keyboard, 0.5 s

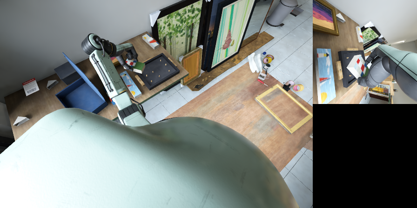R -133 615 555, 47 87 -15, 33 -1 94, 33, tips 19 21 149, 20 91 150, 8 54 76, -13 51 67. Base. Camera 799, 0 90 43, 100 0 0

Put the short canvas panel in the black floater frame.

> d63 f75 w18 e29 x16
